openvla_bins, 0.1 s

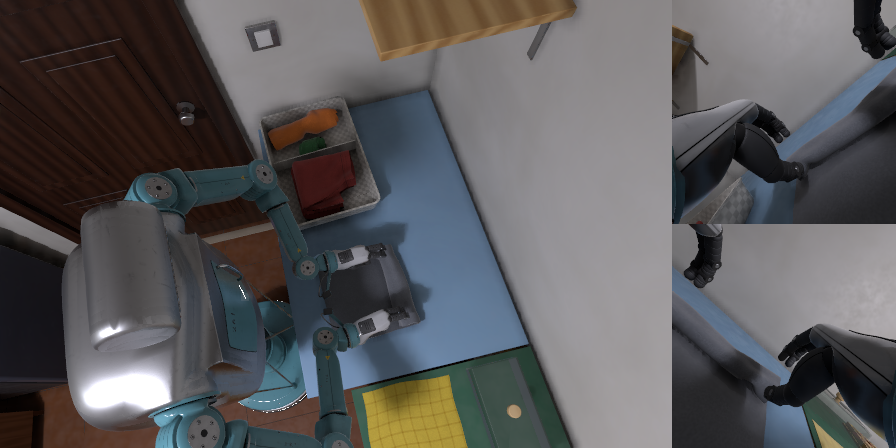R 165 266 1149, 65 9 76, 69 -48 -54, 45, tips 15 17 124, 21 77 125, 4 77 125. L 117 103 1218, 65 8 76, -69 48 54, 45, tips 15 -17 124, 21 -77 125, 4 -77 125. Base. Camera 2044, -7 -37 -93

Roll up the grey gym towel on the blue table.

130 126 126 124 117 133 121 128 128 128 128 128 128 128 128 128 130 127 126 124 118 132 121 128 128 128 128 128 128 128 128 128 128 128 128
